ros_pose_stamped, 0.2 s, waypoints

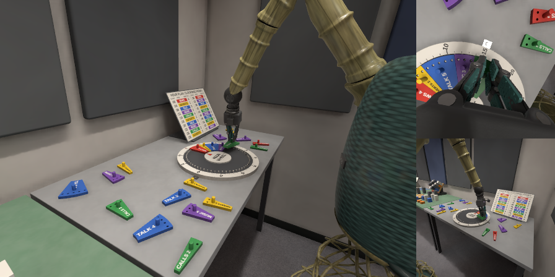R 628 -360 69, 0 -26 -97, -100 0 0, 11. Camera 353 644 417, 36 -87 -33, -92 -40 5
pose: {position: {x: 0.6283, y: -0.3602, z: 0.0693}, orientation: {x: 0.702, y: -0.701, z: 0.090, w: 0.092}}
gripper: {position: 0.0107}

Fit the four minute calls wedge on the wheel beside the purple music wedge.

pose: {position: {x: 0.6284, y: -0.3606, z: 0.0610}, orientation: {x: 0.700, y: -0.703, z: 0.090, w: 0.090}}
gripper: {position: 0.0000}
